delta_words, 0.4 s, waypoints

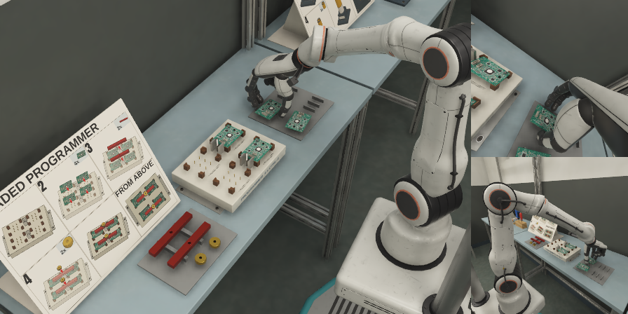R 94 1092 1277, -1 100 1, -80 -2 61, 62, tips 21 25 176, 34 108 178, 9 108 178, -14 57 94, -30 56 84. Base. Camera 1121, 0 71 70, 100 0 0

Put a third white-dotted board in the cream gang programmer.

R right 1 down 2 near 1 close 9t500505500i500495500m500494500r500500500l501500499 B500500500
